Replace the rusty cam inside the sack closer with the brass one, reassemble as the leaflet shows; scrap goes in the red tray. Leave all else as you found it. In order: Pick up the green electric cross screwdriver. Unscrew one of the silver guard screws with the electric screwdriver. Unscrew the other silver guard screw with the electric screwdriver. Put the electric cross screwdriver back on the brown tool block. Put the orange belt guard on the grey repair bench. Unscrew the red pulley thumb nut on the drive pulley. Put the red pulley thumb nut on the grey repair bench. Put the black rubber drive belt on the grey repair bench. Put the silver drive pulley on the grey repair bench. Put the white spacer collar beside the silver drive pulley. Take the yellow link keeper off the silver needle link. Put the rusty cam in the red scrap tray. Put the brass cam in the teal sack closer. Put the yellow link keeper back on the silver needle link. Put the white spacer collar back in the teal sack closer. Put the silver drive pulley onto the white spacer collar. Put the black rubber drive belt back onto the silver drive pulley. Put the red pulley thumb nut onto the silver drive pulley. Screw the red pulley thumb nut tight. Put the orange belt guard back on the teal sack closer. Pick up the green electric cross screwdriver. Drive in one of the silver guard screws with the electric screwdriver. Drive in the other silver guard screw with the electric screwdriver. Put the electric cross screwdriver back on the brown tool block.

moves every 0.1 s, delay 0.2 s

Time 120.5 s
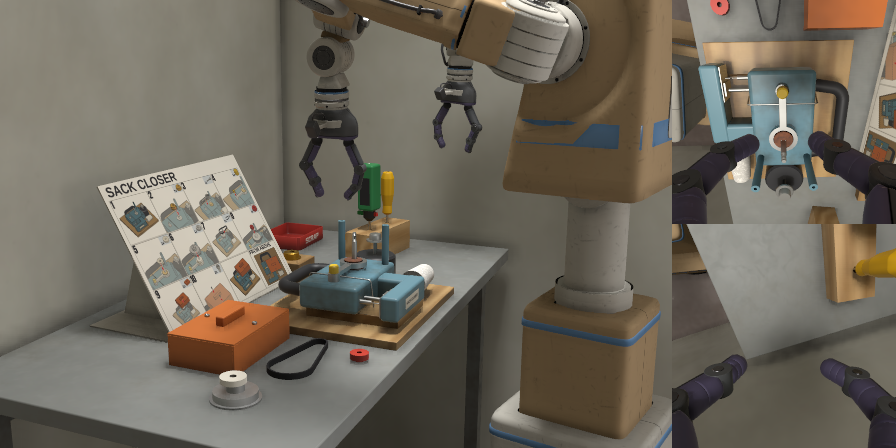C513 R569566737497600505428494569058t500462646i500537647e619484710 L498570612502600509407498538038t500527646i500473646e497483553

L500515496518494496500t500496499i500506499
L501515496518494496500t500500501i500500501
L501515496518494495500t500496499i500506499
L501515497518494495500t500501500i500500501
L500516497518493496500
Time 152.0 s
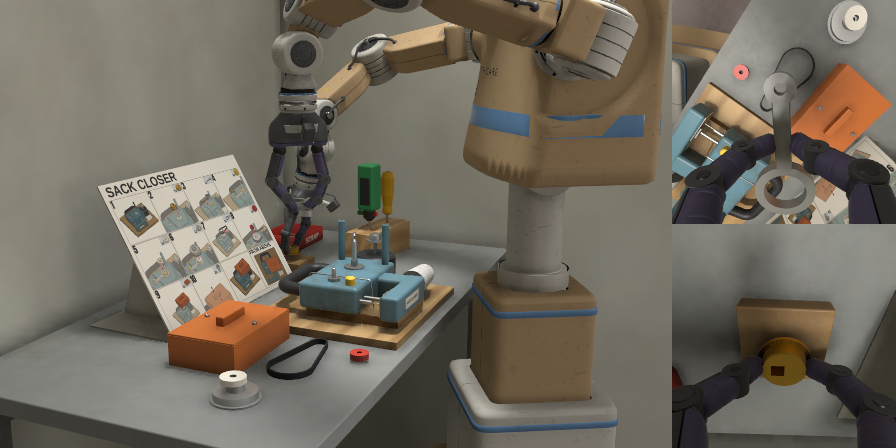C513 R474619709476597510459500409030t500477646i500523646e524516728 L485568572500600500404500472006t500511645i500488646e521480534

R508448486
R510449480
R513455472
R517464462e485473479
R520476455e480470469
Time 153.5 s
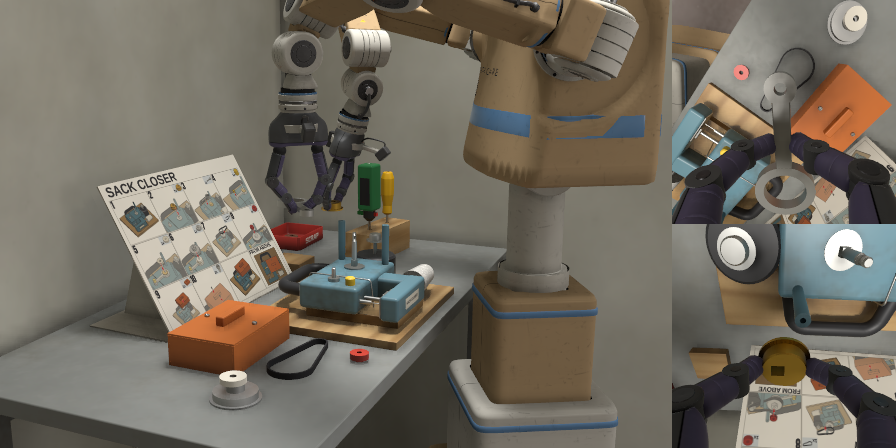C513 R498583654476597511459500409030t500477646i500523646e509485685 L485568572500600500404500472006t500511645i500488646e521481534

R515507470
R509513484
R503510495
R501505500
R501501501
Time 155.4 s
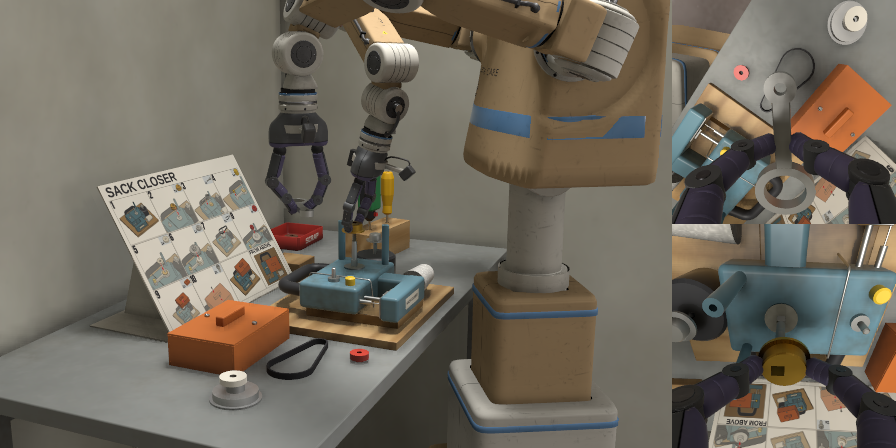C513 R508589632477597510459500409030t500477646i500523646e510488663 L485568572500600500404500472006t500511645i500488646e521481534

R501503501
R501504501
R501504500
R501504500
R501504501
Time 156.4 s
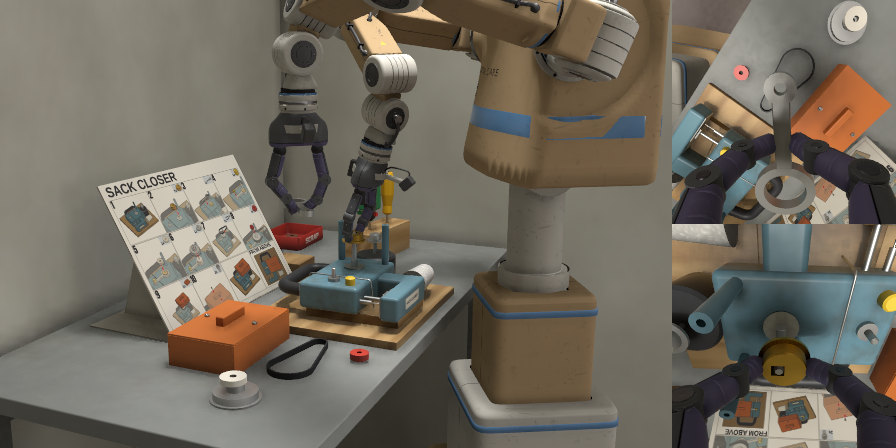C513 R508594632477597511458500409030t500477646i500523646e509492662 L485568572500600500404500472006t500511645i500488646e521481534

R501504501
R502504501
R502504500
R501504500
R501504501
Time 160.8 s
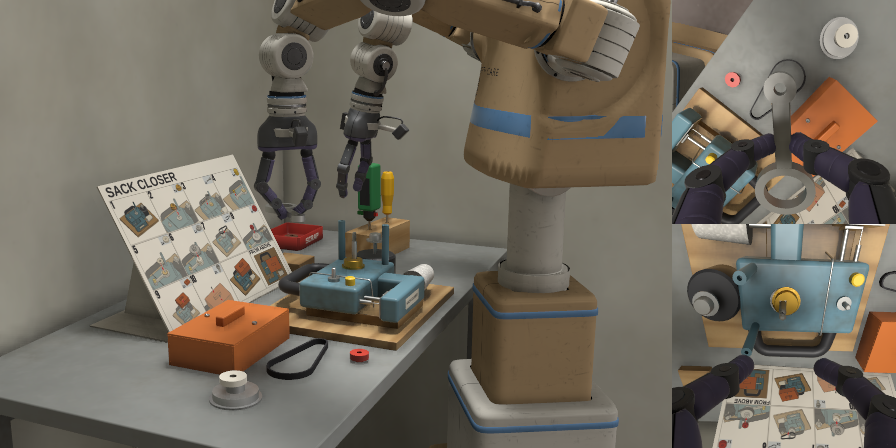C513 R505570634484598507458499409047t500468646i500532647e513473675 L481569566500600500406500466006t500511645i500488646e521481533

R462498534498500494500
R464499532498500495500
R468499529498500496500
R476499522498500497500 L502499499
R484498515
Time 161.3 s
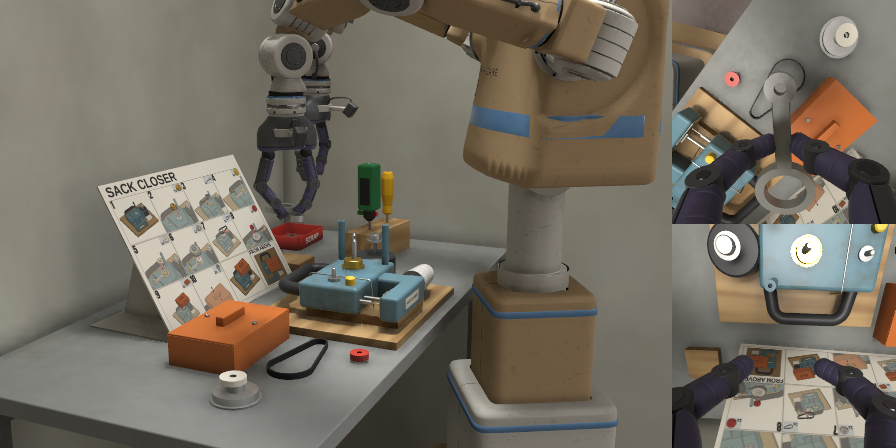C513 R486567651497600502458500409047t500468646i500532647e513475693 L481569566500600500406500466006t500511645i500488646e521481533

R493498507500500500500
hold
hold
hold
hold
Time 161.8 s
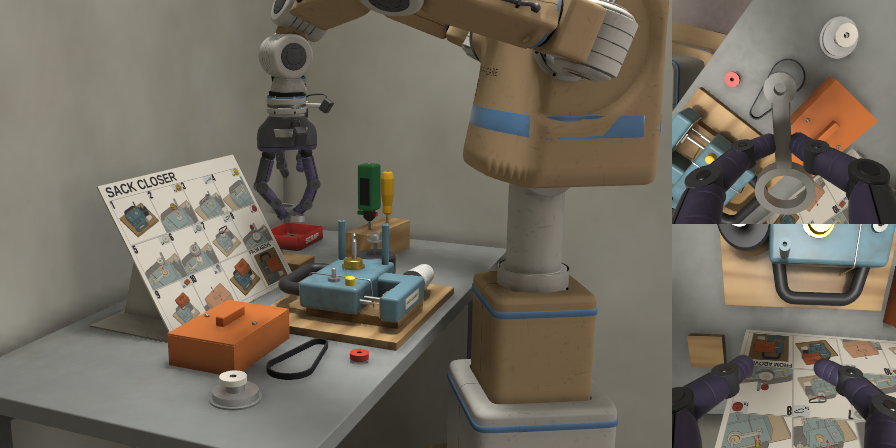C513 R478567659500600499458500409047t500468646i500532647e513476696 L481569566500600500406500466006t500511645i500488646e521481533

hold
R502499498
hold
R502498499
hold
hold
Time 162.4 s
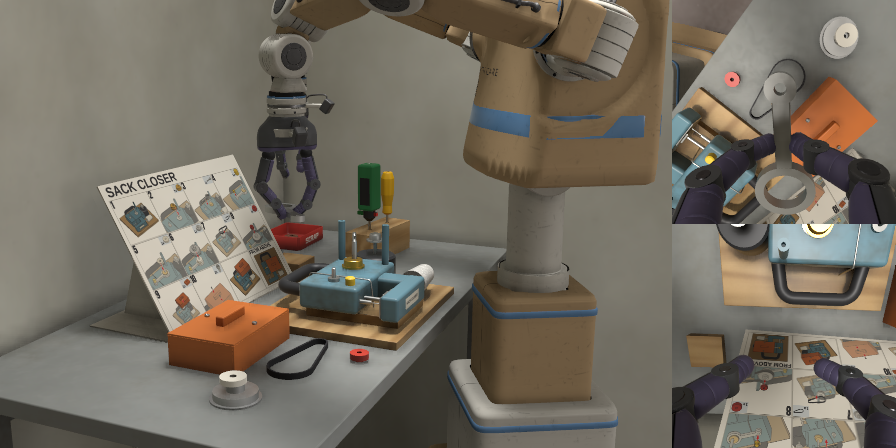C513 R478567658500600500458500409047t500468646i500532647e513476696 L481569566500600500406500466006t500511645i500488646e521482533

hold
B498501494
B495504484
B492507472
B489509462
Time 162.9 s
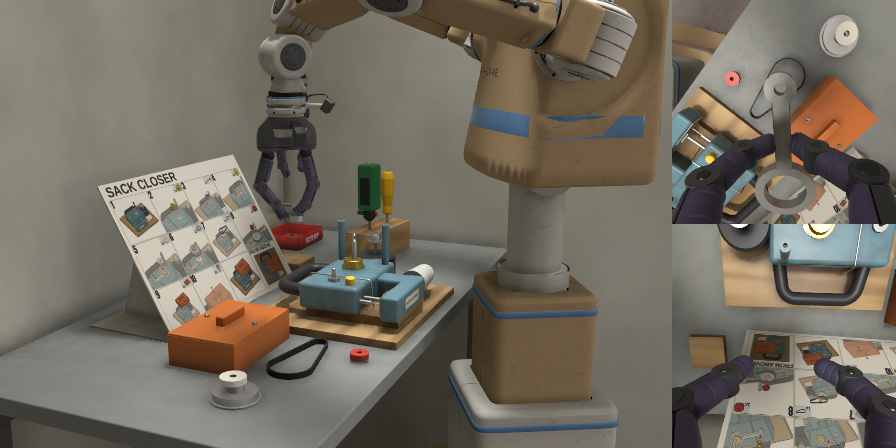C513 R478567659500600500458500409047t500468646i500532647e514476696 L481569567500600500406500466006t500511645i500488646e520482533

B486511452
B484513443
B482515435
B480517429
B479518425
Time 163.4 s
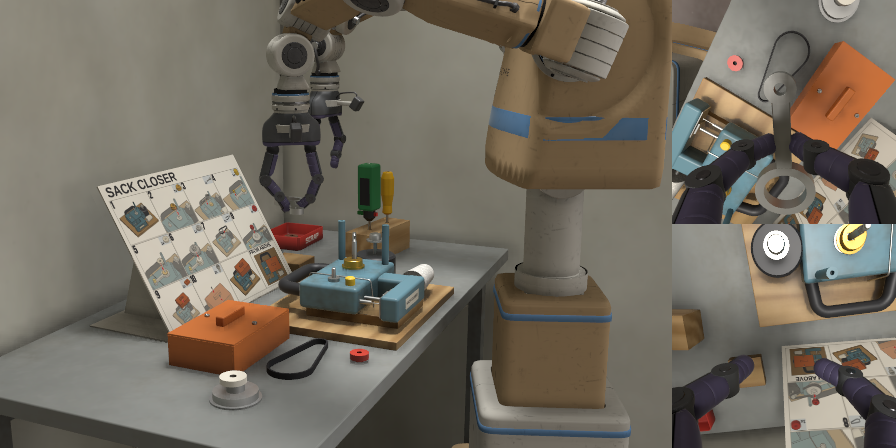C513 R496567672500600500442500418047t500468646i500532647e534476702 L482569581500600499401500484006t500511645i500488646e516481539

Lt500471482i500544467 B478518423
B478519422
B478519423
L501499498501500500500 B479518425
B480516429
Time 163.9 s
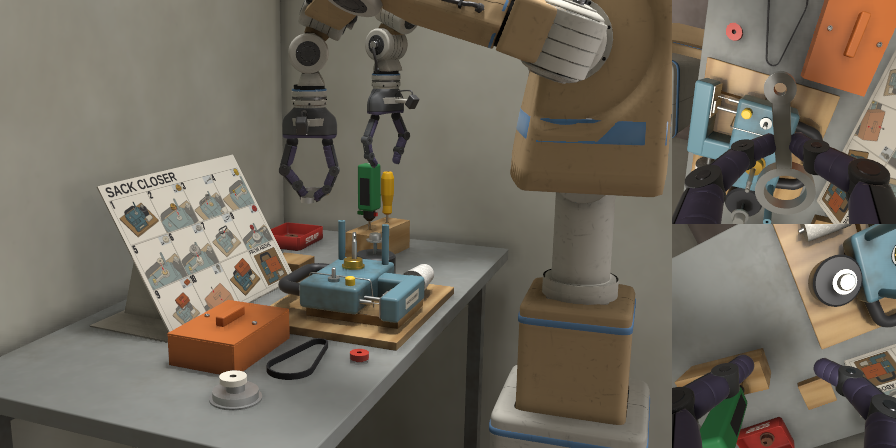C513 R529567686500600500422500438047t500468646i500532647e573476704 L489569603500600499401500512006t500511645i500488646e510481553

B482515436
B485513446
L500499499 B487511454
B489508464
B493506475
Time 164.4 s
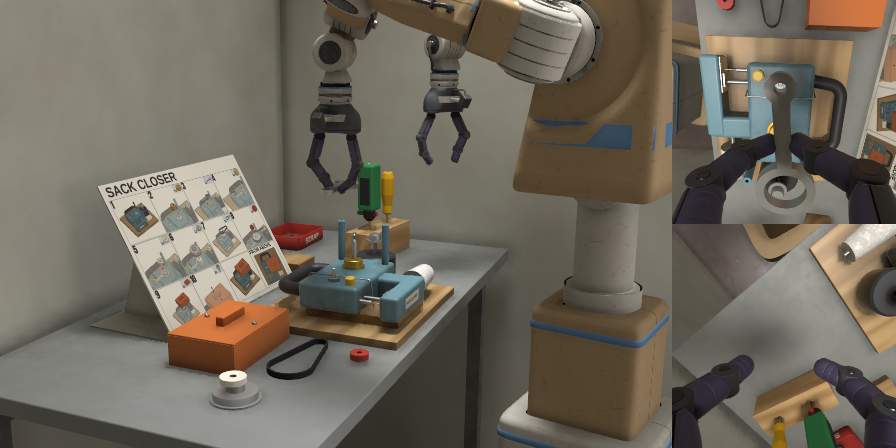C513 R558567691500600500409500459047t500468646i500532647e607476697 L500569619500600500407500536006t500511645i500488646e507482567

B496503487
hold
hold
hold
L501506498 B500500500
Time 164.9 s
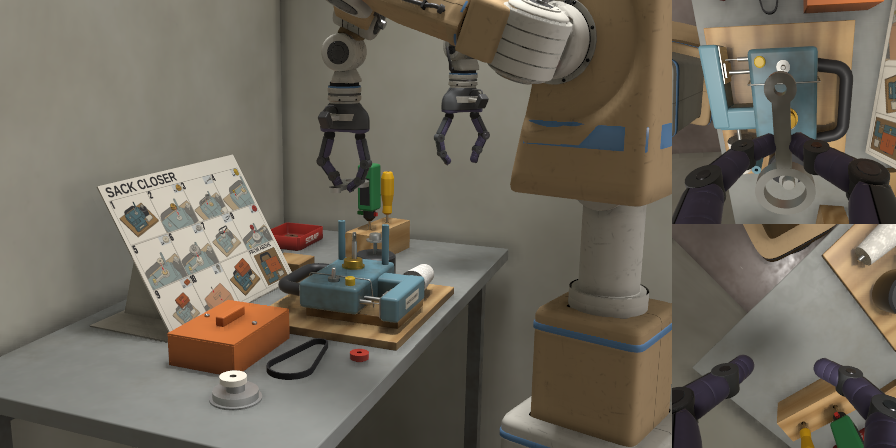C513 R566567690500600500406500465047t500468646i500532647e617476693 L503569623500600500409500542006t500511645i500488646e508482571

L501516497
L500528497
L499535498500499500500
L500535497
L501534497
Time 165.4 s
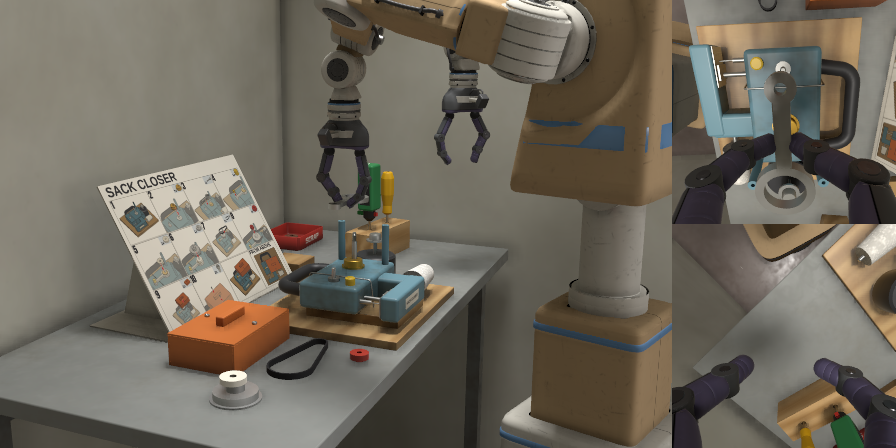C513 R566567690500600500406500465047t500468646i500532647e617476693 L503578622500600500409500542006t500511645i500488646e506486572

L501530498
L501528498
L501523499
L501519499
L501511499
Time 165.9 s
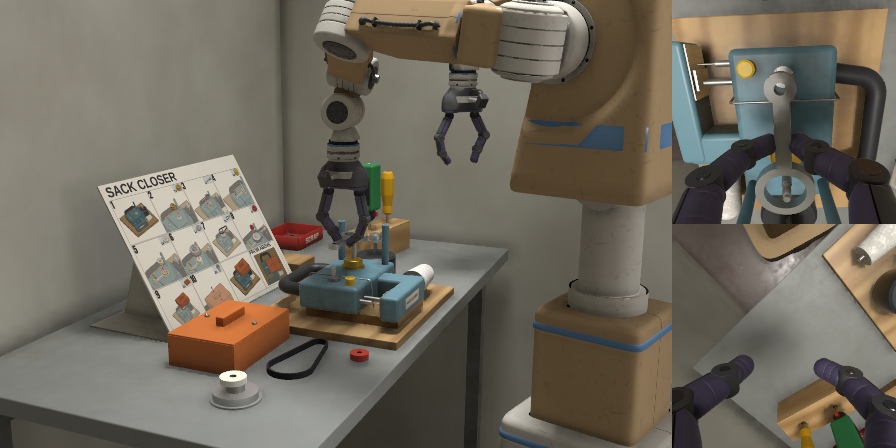C513 R566567690500600500406500465047t500468646i500532647e617476693 L503596622501600499409501541006t500511645i500488646e506498574

L501505498
hold
L500499499
hold
hold
hold
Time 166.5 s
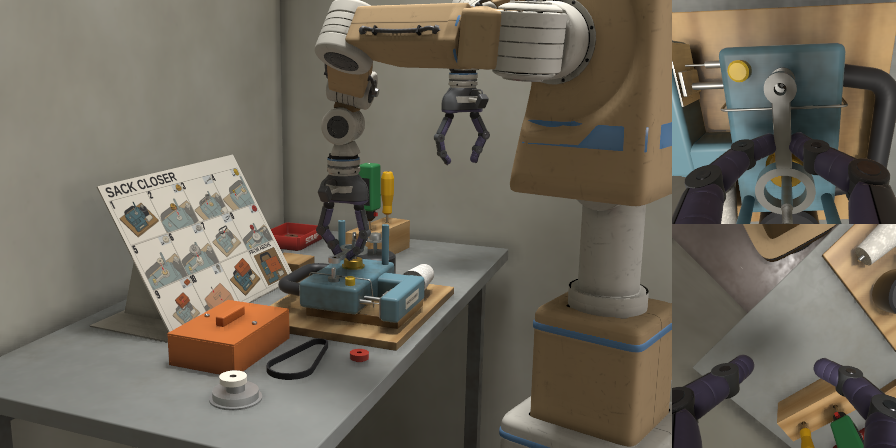C513 R566567690500600500406500465047t500468646i500532647e617476693 L503601622500600500409500541006t500511645i500488646e506503575

L501500498501500499500
L501501498
L500501498501500498500
L500501499501500498500
L501502499
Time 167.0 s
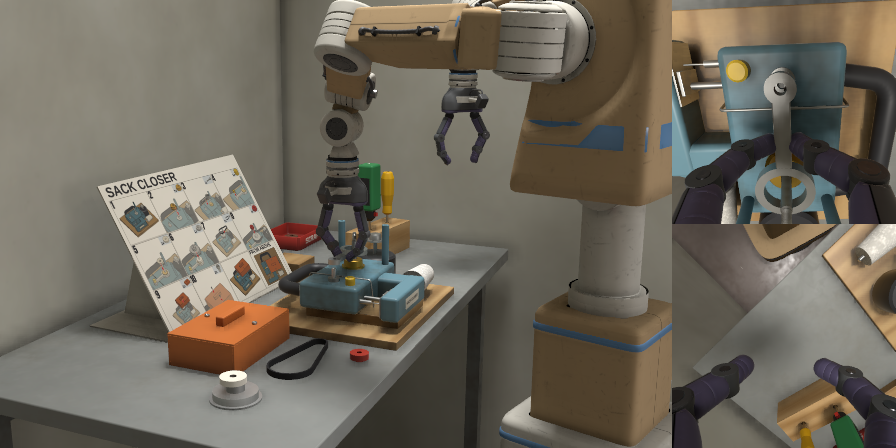C513 R566567690500600500406500465047t500468646i500532647e617476693 L503601622501600501409501541006t500511645i500488646e506503574

L501503498
L501504498
L501504499
L501504499
L501504499
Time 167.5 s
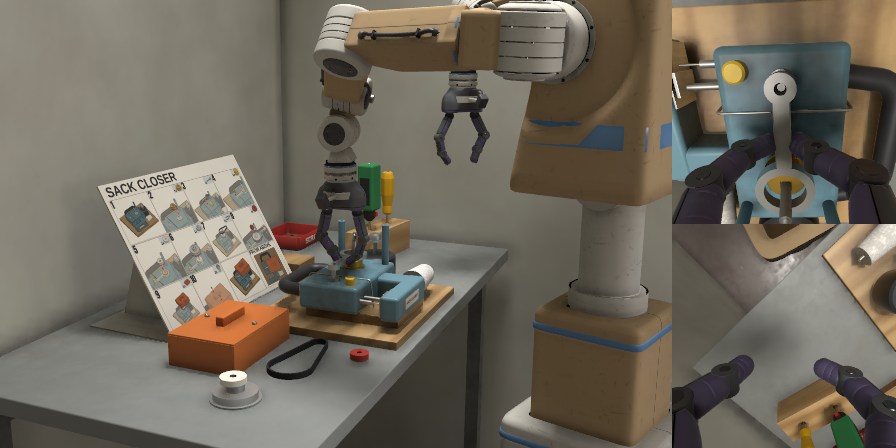C513 R566567690500600500406500465047t500468646i500532647e617476693 L503604622503600501409502541006t500511645i500488646e506505574

L501504499
L501503498
L501503499
L501504499
hold
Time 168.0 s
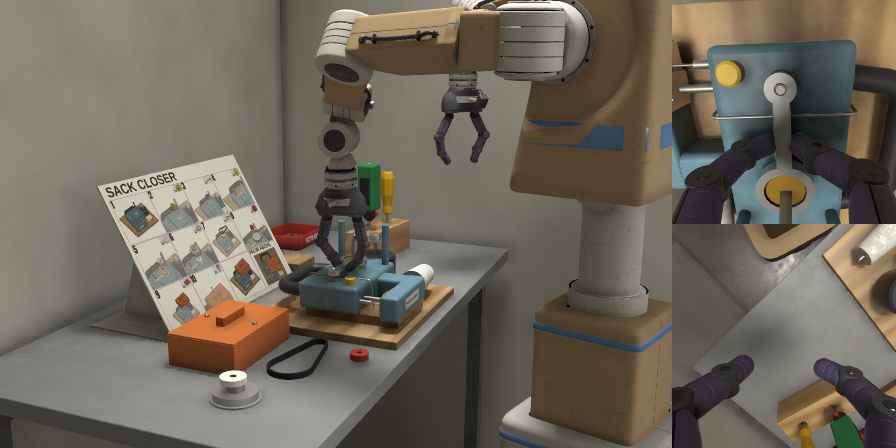C513 R566567690500600500406500465047t500468646i500532647e617476693 L503607622503600501409502541006t500511645i500488646e506507575

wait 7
Lt500482491i500530484
Lt500497499i500506498
Lt500502500i500499500
Lt500503500i500497500
Lt500507500i500492500
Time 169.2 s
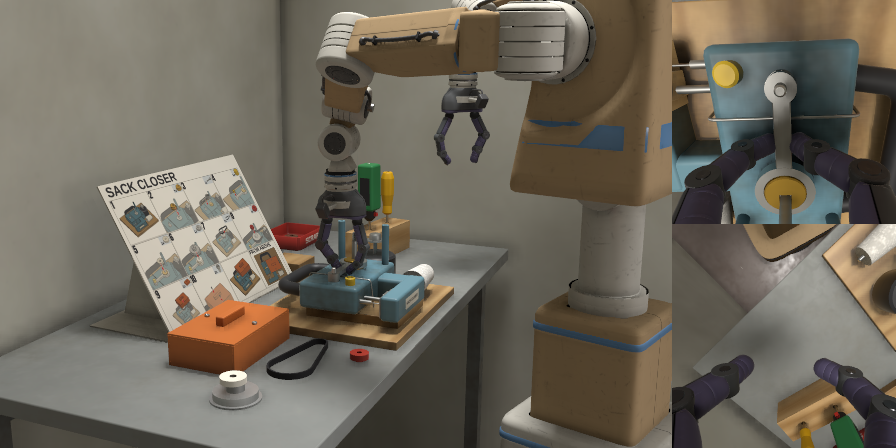C513 R566567690500600500406500465047t500468646i500532647e617476693 L503608622503600501409502541007t500512645i500488646e506508575

Lt500511500i500489500
Lt500512501i500489500
L501498498t500511501i500491500
L501493498500497500500t500508501i500496500
L500486498500493500500i500501500
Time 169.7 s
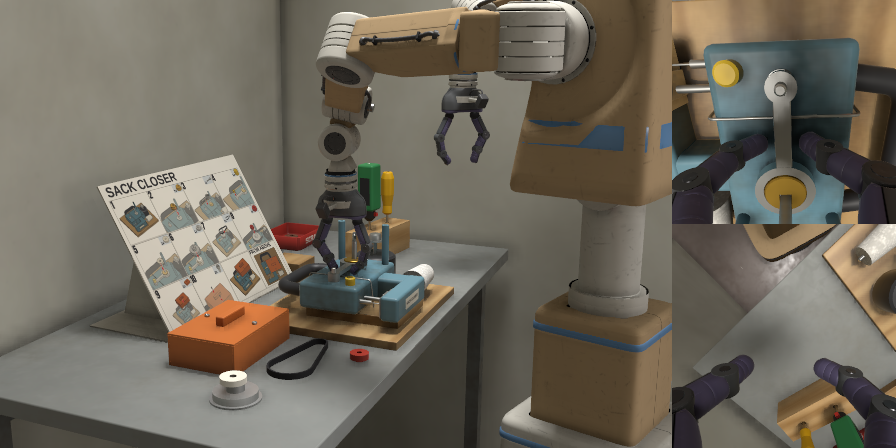C513 R566567691500600500406500465047t500468646i500532647e617476693 L503608622503600501409502541028t500522645i500478646e506508575

L501479496499489500500t500498500i500503500
L502476493499486501500t500495500
L504481484499484501500t500495500
L505489476499483501500
L505495471499484501500
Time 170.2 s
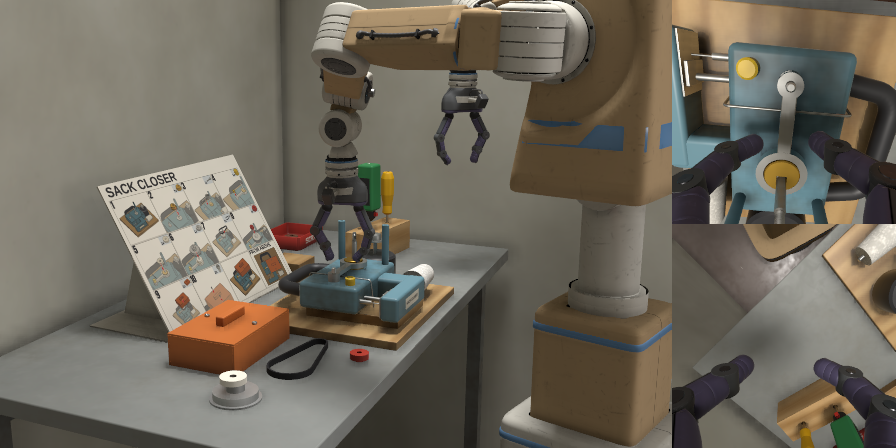C513 R566567691500600500406500465047t500468646i500532647e617476693 L503600621502600501404502526034t500526646i500476646e504503572

L505497471499485500500
L505498476500488500500
L504499484500492500500
L503499492
hold
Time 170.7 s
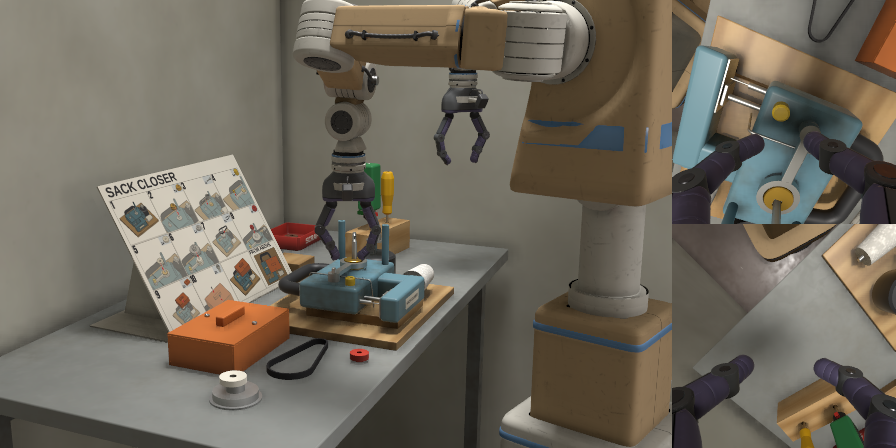C513 R566567690500600500406500465047t500468646i500532647e617476693 L505597608500600501400500498031t500524646i500477646e497502560

hold
hold
L501508499
L502518499
L501521500
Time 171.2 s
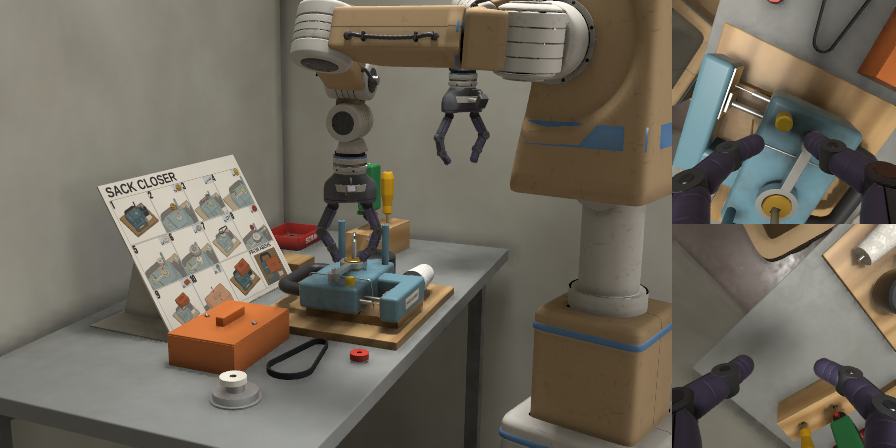C513 R566567690500600500406500465047t500468646i500532647e617476693 L505597606500600500400500495031t500524646i500477646e497502559

L501519499
L501513499
L501506499
hold
hold
